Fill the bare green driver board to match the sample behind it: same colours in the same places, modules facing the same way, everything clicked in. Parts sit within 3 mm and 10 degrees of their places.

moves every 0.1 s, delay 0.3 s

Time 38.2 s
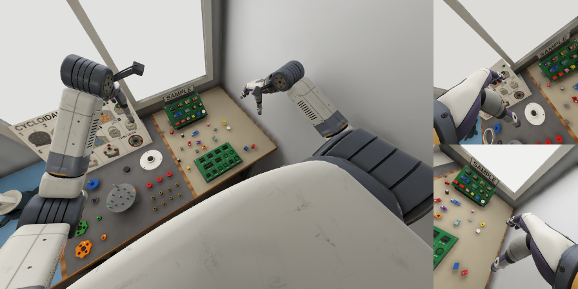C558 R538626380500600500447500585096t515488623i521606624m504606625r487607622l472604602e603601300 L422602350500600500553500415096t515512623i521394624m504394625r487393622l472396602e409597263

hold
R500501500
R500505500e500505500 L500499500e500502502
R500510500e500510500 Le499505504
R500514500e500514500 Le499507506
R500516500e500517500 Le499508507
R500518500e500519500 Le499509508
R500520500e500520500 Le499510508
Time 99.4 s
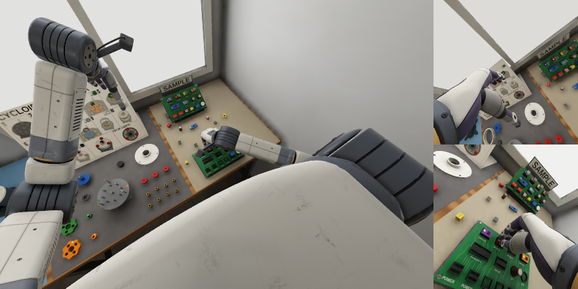C558 R491660346499600502443498582000t515542624i524550625m506548624r490540563l479540556e585616299 L422586350500600500553500415096t515512623i521394624m504394625r487393622l472396602e409589270

Rr500501498l500501498
R502511498
R502505498
R502499498r499501498l500500499
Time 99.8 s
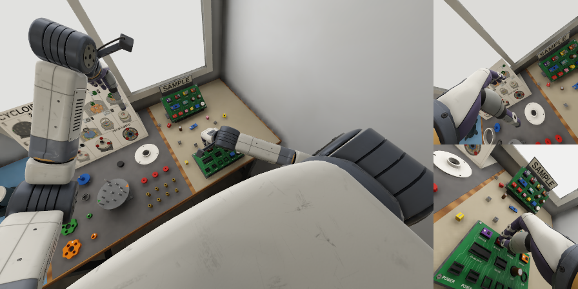C558 R491659346499600502443498582000t515542624i524550625m506548624r490541559l478541553e585616299 L422586350500600500553500415096t515512623i521394624m504394625r487393622l472396602e408589270

R502494498
R501491498t501510496i499495498m499496498
R500488500t501509497i499496498r500501500
R498487503
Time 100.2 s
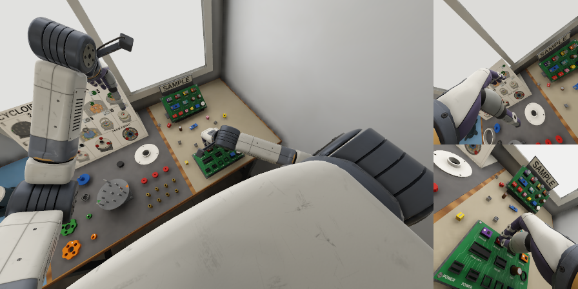C558 R492659344500600500443500582000t515543624i524550625m507549625r490542557l478542552e585616298 L422587350500600500553500415096t515512623i521394624m504394625r487393622l472396602e409589269

R494485509t501510496
R487486520500499500500t500503498i499500499m500502499r500499502l501500501
R481489531500498500500t500491500i500510501m500512501r500498504l501497503
R475494542500497500500t499483501i500516501m500517501r500498508l501497505
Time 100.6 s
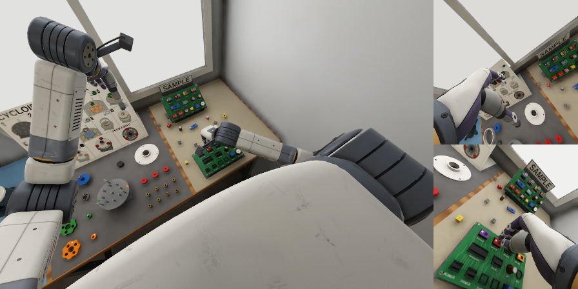C558 R492654345500600500443500582000t516543624i524550625m506549625r490543557l478542552e585616299 L422586350500600500553500415096t515512623i521394624m504394625r487393622l472396602e409589270

R471499548500497500500t500483501i500515500m500516501r500499506l500499506
R469503551500497500500m500509500r500500504l500500504e463495530
R469506550500497500500t500496500i500504500r500500502l500500503
R473512544500497501500
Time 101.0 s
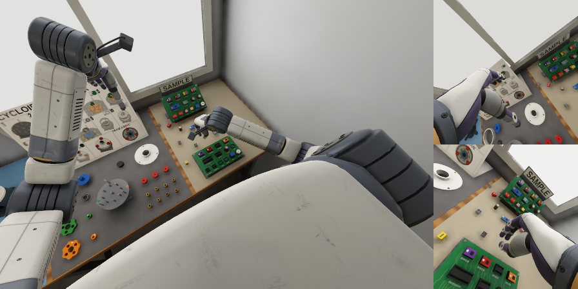C558 R483650358500600500441500581015t515532624i524562626m506563625r490540563l479539556e577616307 L422586350500600500553500415096t515512623i521394624m504394625r487393622l472396602e409589270

R480517533
R488518520501499501500
R495515509501499500500
R499509502
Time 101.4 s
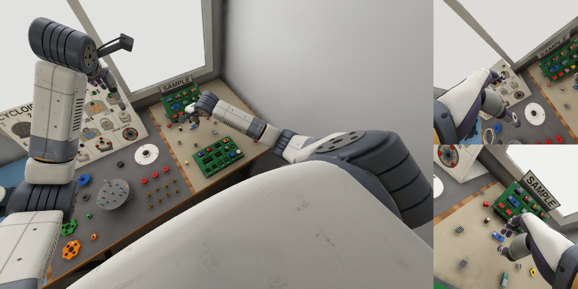C558 R472654376500600499438501578028t515525624i524568626m506569625r490540566l479539560e562614318 L422587350500600500553500415096t515512623i521394624m504394625r487393622l472396602e409589269

R500503501
hold
hold
R500509500
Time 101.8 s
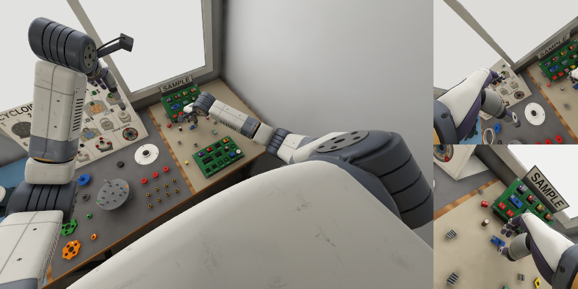C558 R470659380500600500437500577028t515525624i524569626m506569625r490540566l479539560e557614320 L422587350500600500553500415096t515512623i521394624m504394625r487393622l472396602e409589269

R500517500
R500520500
R500515500
R500510500
hold
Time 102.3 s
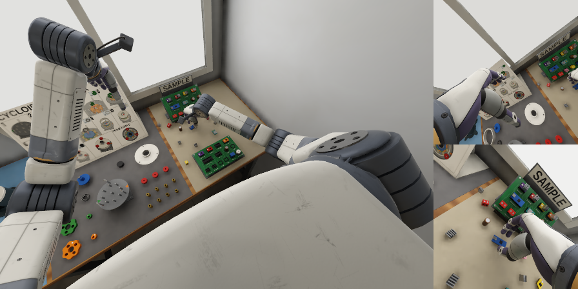C558 R470662380500600500437500578028t515525624i524568626m506569625r490540566l479539560e556614319 L422587350500600500553500415096t515512623i521394624m504394625r487393622l472396602e409589269

R500502500
hold
Rt500506500i500494500m500495500
hold
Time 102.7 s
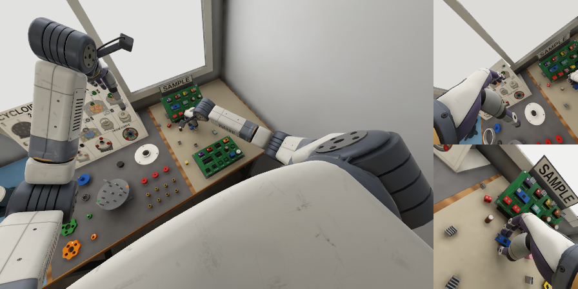C558 R470666380500600500437500578028t515525624i524568626m506569625r490540566l479539560e556615318 L422587350500600500553500415096t515512623i521394624m504394625r487393622l472396602e409589269

Rt500506500i500493500m500495500
Rt500505500i500493500m500495500
Rt500500499i500493500m500495500
Rt500502499i499497499m500499500
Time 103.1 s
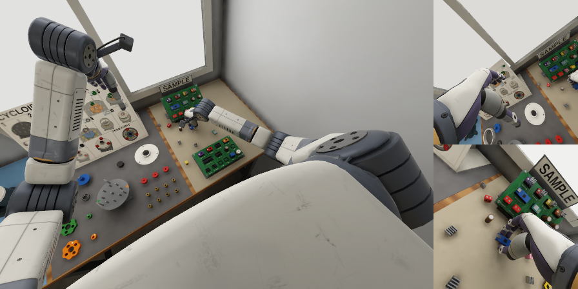C558 R470666380500600500437500578023t515528625i524566626m506566625r490540566l479539560e556615318 L422587350500600500553500415096t515512623i521394624m504394625r487393622l472396602e409589269

Rt501508498i499496498m500499499r500500499l500500499
Rt501511497m500499498r500500497l501500497
R500496500t501510498m500498499
R500488500i499496499m500497499r500500497l501501497
